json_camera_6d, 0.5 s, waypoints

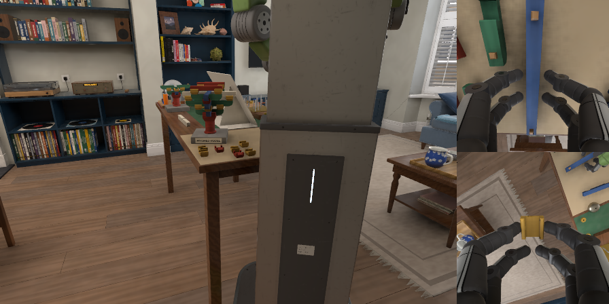R 666 -489 1264, 1 94 33, -99 -2 10, 26, tips 18 -21 146, 18 21 146, -18 11 144, -18 -11 143. L 417 -105 1241, 1 94 33, -35 -31 88, 28, tips 18 22 146, 18 -21 147, -18 -21 147, -18 22 147. Base. Camera 1158, -1 -94 -33
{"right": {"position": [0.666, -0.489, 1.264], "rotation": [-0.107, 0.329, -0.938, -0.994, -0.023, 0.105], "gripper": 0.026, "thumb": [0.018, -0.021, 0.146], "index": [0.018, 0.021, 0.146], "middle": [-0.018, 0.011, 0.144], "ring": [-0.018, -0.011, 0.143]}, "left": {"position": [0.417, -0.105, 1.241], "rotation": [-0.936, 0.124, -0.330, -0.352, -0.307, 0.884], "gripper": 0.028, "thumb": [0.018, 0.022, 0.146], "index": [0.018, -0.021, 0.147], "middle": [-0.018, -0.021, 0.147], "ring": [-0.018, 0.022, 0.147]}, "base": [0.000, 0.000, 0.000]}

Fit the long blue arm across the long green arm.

{"right": {"position": [0.667, -0.489, 1.264], "rotation": [-0.107, 0.329, -0.938, -0.994, -0.023, 0.105], "gripper": 0.011, "thumb": [0.018, -0.015, 0.144], "index": [0.018, 0.011, 0.144], "middle": [-0.018, 0.011, 0.144], "ring": [-0.018, -0.012, 0.143]}, "left": {"position": [0.417, -0.105, 1.241], "rotation": [-0.936, 0.125, -0.329, -0.352, -0.307, 0.884], "gripper": 0.017, "thumb": [0.018, 0.017, 0.146], "index": [0.018, -0.015, 0.147], "middle": [-0.018, -0.015, 0.147], "ring": [-0.018, 0.015, 0.147]}, "base": [0.000, 0.000, 0.000]}
